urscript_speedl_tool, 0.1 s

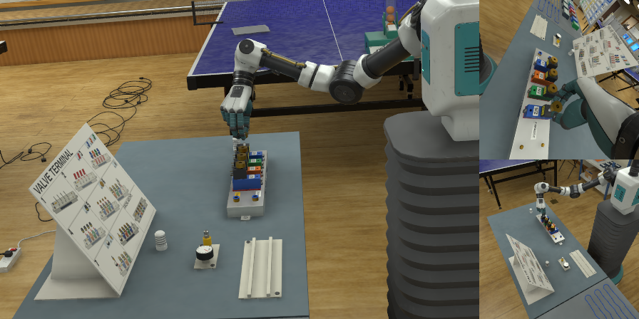R -48 664 1912, 0 100 0, -41 0 -91, 17, tips 15 31 124, 24 65 125, 6 63 125, -10 43 56, -22 41 51. Base. Camera 795, -3 36 93, 100 9 0

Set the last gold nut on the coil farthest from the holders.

speedl(in_tool([-0.002, -0.001, 0.010, 0.00, 0.00, 0.00]), a=5)
rq_move(248)
set_thumb([0.000, 0.000, 0.000])
set_index([0.000, 0.000, 0.000])
set_middle([0.000, 0.000, 0.000])
set_ring([0.000, 0.000, 0.000])
set_little([0.000, 0.000, 0.000])
set_base([0.000, 0.000, 0.00])
